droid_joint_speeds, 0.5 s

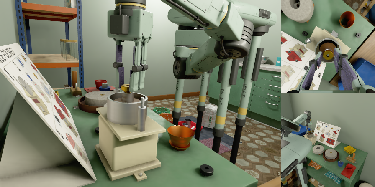R joints -65 110 73 75 74 111 143, 726 235 1049, 0 0 -100, -36 93 0, 34. Torso joints 608. Base. Camera 965 590 1135, -60 -76 -26, -79 61 5

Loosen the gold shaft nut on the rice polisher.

[-0.01, 0.02, 0.03, 0.02, -0.02, -0.03, -0.44, 0.82, 0.000, 0.000, 0.000, 0.000]
